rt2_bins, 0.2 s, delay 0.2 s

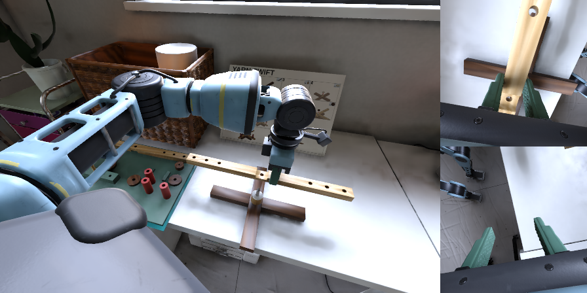R 540 -210 180, -14 33 -93, 92 39 0, 62. L 549 147 114, 0 0 -100, -93 -37 0, 30. Base. Head 39 41. Camera 203 53 507, 58 48 -66, 64 -77 0

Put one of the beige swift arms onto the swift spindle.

0 128 128 128 128 128 128 111 117 124 124 128 128 128 255 128 128 128 128 128
